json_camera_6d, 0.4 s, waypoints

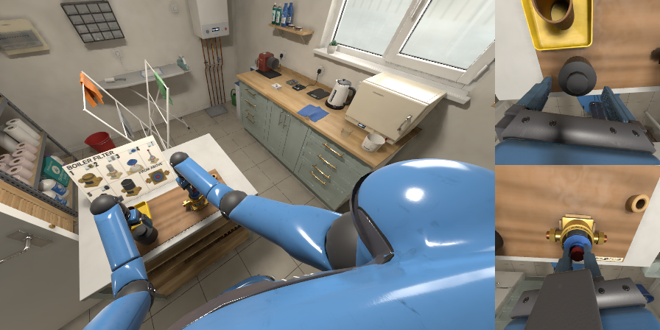R -279 126 850, 0 65 76, 66 -57 49, 25. L -492 285 741, 0 65 76, 94 -25 22, 94. Base. Camera 874, 0 -65 -76
{"right": {"position": [-0.279, 0.126, 0.850], "rotation": [-0.752, -0.503, 0.425, 0.659, -0.575, 0.486], "gripper": 0.025}, "left": {"position": [-0.492, 0.285, 0.741], "rotation": [-0.333, -0.719, 0.610, 0.943, -0.254, 0.216], "gripper": 0.094}, "base": [0.000, 0.000, 0.000]}

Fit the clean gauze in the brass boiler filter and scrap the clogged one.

{"right": {"position": [-0.279, 0.127, 0.850], "rotation": [-0.753, -0.503, 0.425, 0.659, -0.575, 0.485], "gripper": 0.052}, "left": {"position": [-0.492, 0.298, 0.755], "rotation": [-0.333, -0.719, 0.610, 0.943, -0.254, 0.216], "gripper": 0.094}, "base": [0.000, 0.000, 0.000]}
